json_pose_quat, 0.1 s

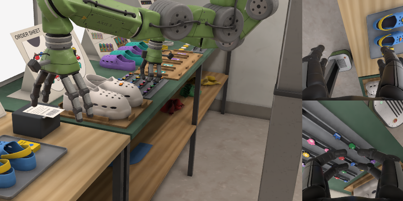R 466 -232 32, 11 9 -99, -63 78 0, 20, tips 18 -19 130, 18 18 131, -18 18 130, -18 -18 130. L 414 594 227, 0 -1 -100, 97 -26 0, 126, tips 18 74 147, 18 -74 147, -18 -74 147, -18 74 147. Base. Camera -87 1448 626, 28 -89 -36, -95 -32 4
{"right": {"position": [0.466, -0.232, 0.032], "rotation": [0.067, -0.334, 0.940, 0.024], "gripper": 0.020, "thumb": [0.018, -0.019, 0.130], "index": [0.018, 0.018, 0.131], "middle": [-0.018, 0.018, 0.130], "ring": [-0.018, -0.018, 0.130]}, "left": {"position": [0.414, 0.594, 0.227], "rotation": [0.002, 0.794, 0.608, -0.002], "gripper": 0.126, "thumb": [0.018, 0.074, 0.147], "index": [0.018, -0.074, 0.147], "middle": [-0.018, -0.074, 0.147], "ring": [-0.018, 0.074, 0.147]}, "base": [0.000, 0.000, 0.000]}

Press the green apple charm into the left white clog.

{"right": {"position": [0.467, -0.232, 0.018], "middle": [-0.018, 0.017, 0.130]}, "left": {"position": [0.414, 0.593, 0.227]}}
